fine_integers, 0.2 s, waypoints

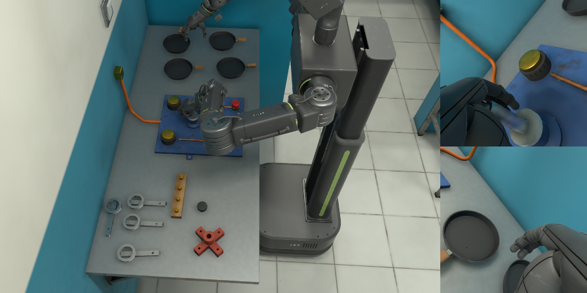R 502 -394 117, 0 0 -100, 97 26 0, 68, tips 13 -1 105, 20 80 105, 5 80 105, -8 34 55, -18 33 50. L 482 -4 53, 0 0 -100, -97 26 0, 52, tips 13 -7 104, 20 -72 106, 5 -71 105, -9 -34 55, -18 -32 49. Base. Camera 321 1041 1279, 3 -59 -81, -100 -5 0
50226,-39441,11704,19156,24883,67,6779,1279,-80,10453,1973,7956,10535,514,7961,10523,-824,3377,5534,-1770,3280,5043,48243,-391,5272,19102,-24938,-34,5220,1265,-683,10437,1999,-7190,10571,484,-7137,10491,-856,-3389,5460,-1785,-3245,4902,0,0,0

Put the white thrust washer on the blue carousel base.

50216,-39422,11722,19155,24879,58,6769,1291,-108,10449,1969,7974,10533,515,7932,10523,-825,3380,5511,-1749,3280,5058,48250,-395,9023,19102,-24937,-6,5248,1270,-675,10437,1996,-7211,10570,480,-7157,10494,-858,-3394,5539,-1790,-3254,4974,3,0,-2
